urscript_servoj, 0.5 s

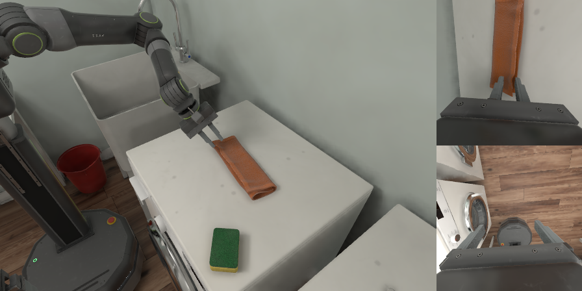R joints 56 -18 62 -5 -116 24, 599 27 138, 0 0 -100, 0 -100 0, 110. L joints -24 74 110 37 -64 14, 361 610 65, 31 41 -86, -12 -88 -46, 24. Torso joints 773. Camera 917 279 627, -63 39 -67, 56 83 -5
servoj([0.9771, -0.3151, 1.0848, -0.0899, -2.0188, 0.4232]) # right
rq_move(0) # right
servoj([-0.4147, 1.2997, 1.9168, 0.6446, -1.1100, 0.2526]) # left
rq_move(200) # left
set_torso([0.773])

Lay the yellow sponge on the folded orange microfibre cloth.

servoj([0.9807, -0.3140, 1.0817, -0.0875, -2.0187, 0.4245]) # right
servoj([-0.2588, 1.2026, 1.8827, 0.6883, -1.2533, 0.0788]) # left
rq_move(107) # left
